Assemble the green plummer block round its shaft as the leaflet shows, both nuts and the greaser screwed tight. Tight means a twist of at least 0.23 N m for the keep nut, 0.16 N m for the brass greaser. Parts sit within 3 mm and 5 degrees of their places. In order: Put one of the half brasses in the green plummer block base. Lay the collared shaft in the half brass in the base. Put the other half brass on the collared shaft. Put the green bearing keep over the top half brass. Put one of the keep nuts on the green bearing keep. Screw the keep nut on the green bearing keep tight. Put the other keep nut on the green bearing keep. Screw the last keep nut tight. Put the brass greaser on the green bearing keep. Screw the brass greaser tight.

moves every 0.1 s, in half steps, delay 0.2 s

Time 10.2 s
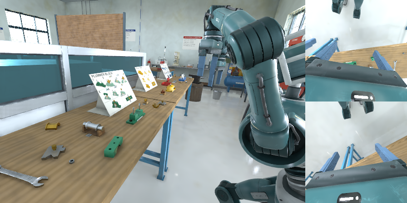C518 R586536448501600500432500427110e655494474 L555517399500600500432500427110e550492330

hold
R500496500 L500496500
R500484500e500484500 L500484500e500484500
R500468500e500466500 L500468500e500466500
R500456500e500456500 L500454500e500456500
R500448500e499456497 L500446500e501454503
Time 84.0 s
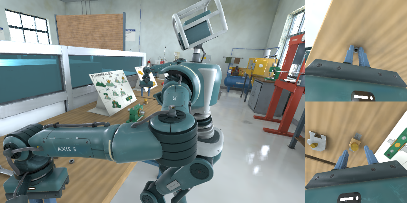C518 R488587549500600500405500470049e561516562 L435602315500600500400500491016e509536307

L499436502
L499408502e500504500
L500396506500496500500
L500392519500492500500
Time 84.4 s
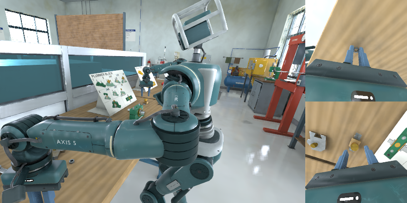C518 R488587549500600500405500470049e561516562 L435594315500600499400500491016e510535307

L505408544501486498500
L512436575501474498500e485474500
L515466597500466500500e487470500
L516488608500462500500e480486504
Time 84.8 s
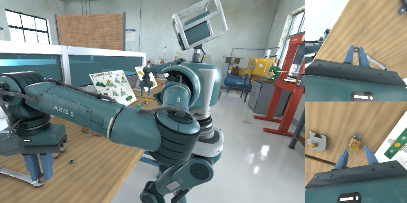C518 R488587549500600500405500470049e561516562 L436572319500600500401500485016e508535307

L517498612500460500500
L517500612500460500500
L517500612502460501500
L517502612502460501500
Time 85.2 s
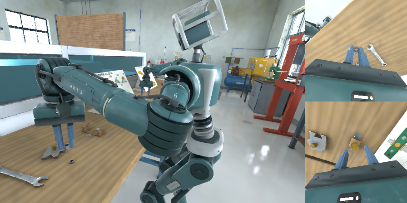C518 R488587549500600500405500470049e561516562 L440567342500600499409499459016e504531308

L519502613501460498500
L521500612500460500500
L524500610502460501500
L524502610502460501500
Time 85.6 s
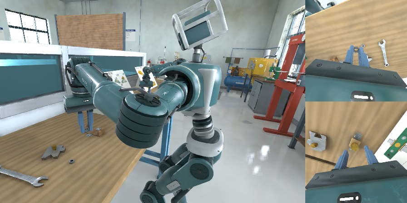C518 R488587549500600500405500470049e561516562 L444568366500600499426499433016e492530312

L526502609500460500500e417492556
L528500610500460500500e418488566
L529500608502460501500e419488575
L531500606500460500500e423486585
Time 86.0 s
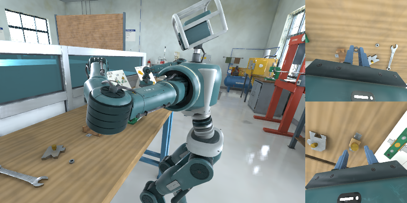C518 R488587549500600500405500470049e561516562 L449568390500600499449499414016e474529322

L533500607500460500500e427484590
L534500605501458503500
L536500606501458503500
L538502604502460501500
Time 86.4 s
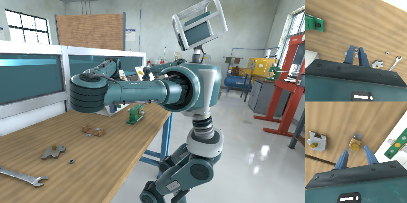C518 R488587549500600500405500470049e561517562 L456568414500600499476499403016e456526340

L540500605502460501500
L541500603500460500500
L543500604502460501500e486480617
L543500604501460503500
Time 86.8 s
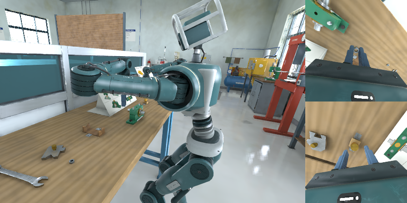C518 R488587549500600500405500470049e561516562 L465568437500600499507499400016e446523365

L543500602501460503500
L541500601502460501500
L537502594502464501500
L531506581502468501500
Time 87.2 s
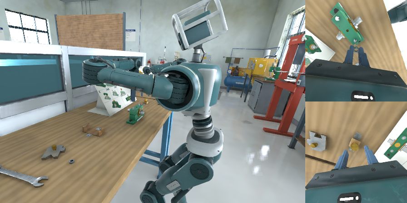C518 R488587549500600500405500470049e561516562 L474568459500600499536499407016e444519391

L521510559502476501500
L511512533502486501500
L504512514
L501508504
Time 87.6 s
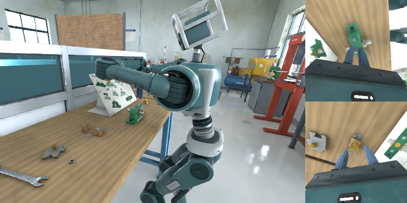C518 R488587549500600500405500470049e561516562 L481569477500600499557499418016e448518410

L501504503500500500500
hold
hold
hold
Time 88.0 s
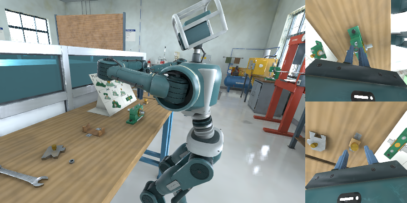C518 R488587549500600500405500470049e561516562 L482571479500600500559500419016e449519412

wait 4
L501514498
L501526498
L498530499e498510499
L500526500e499504497
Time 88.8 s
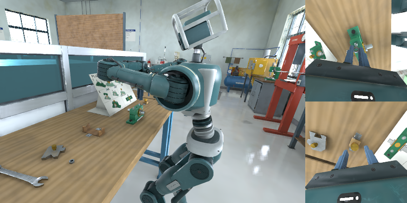C518 R488587549500600500405500470049e561516562 L482572479500600500559500419016e449520412

L501522498e500504500
L500516500e499512502
L500514500e499510502
L500514500
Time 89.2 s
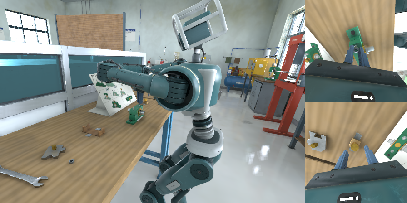C518 R488587549500600500405500470049e561517562 L482578479500600500559500419016e449522412

L500508500
hold
hold
L501502498500530500500
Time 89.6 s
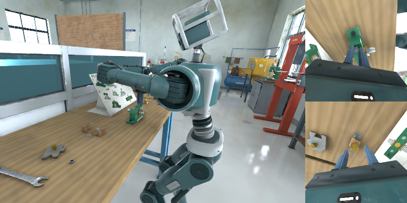C518 R488587549500600500405500470049e561516562 L482580479500600500559500419016e448523412

L501502498498564499500
L501502498498588499500
L500502500499604497500
L500502500499612497500e500502500
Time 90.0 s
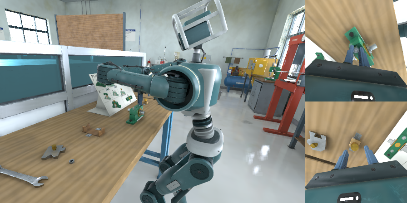C518 R488587549500600500405500470049e561516562 L482580479500600500531500405016e448524412

L500502500499614497500
L500502500499614497500
L500502500499614497500
L500502500499614497500
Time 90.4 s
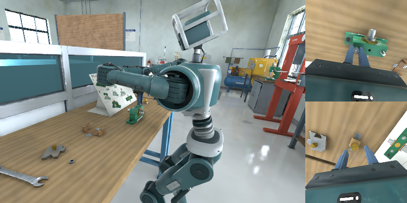C518 R488587549500600500405500470049e561516562 L482580479500600500450500413016e448525412

L500502500499612497500e501500503
L500502500499612497500
L502502501498614499500
L502502501499614497500
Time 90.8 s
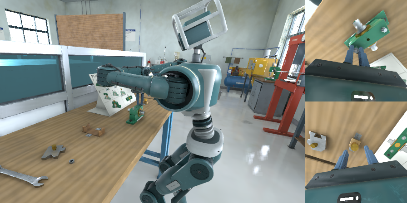C518 R488587549500600500405500470049e561517562 L482580479500600500402500480016e448526412

L502502501499612497500
L502502501499612497500e500500500
L502502501499614497500
L502502501499614497500
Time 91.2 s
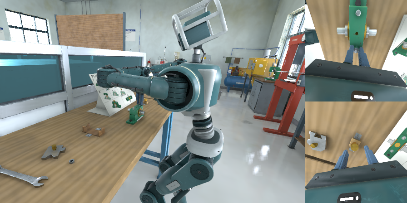C518 R488587549500600500405500470049e561517562 L482580479500600500420500560016e448528412

L502502501499612497500
L502502501499614497500e500500500
L503500499499614497500
L503500499497612497500
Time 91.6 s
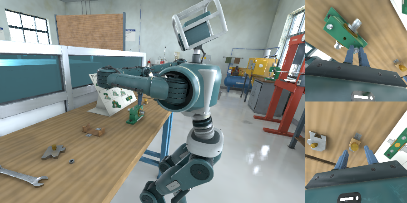C518 R488587549500600500405500470049e561517562 L482580479499600500482500598016e448529412

L503500499497612497500
L503500499499612497500
L503500499499612497500e500498500
L503500499499612497500
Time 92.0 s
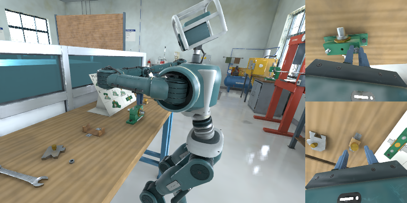C518 R488587549500600500405500470049e561517562 L482580479499600500563500578016e448529412

L503500499499610497500
L503500499497590497500
L503500499497564497500
L501500498499534497500
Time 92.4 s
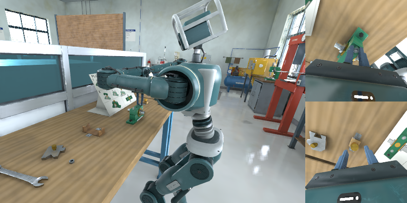C518 R488587549500600500405500470049e561516562 L482581479499600500600501497016e448529412

hold
hold
L501500498500500500511
hold
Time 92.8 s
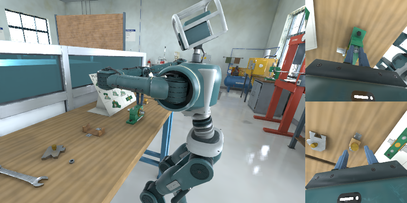C518 R488587549500600500405500470049e561516562 L482581479500600500597500475016e448530412

hold
hold
L500500500498494499500
L500500500500468500500
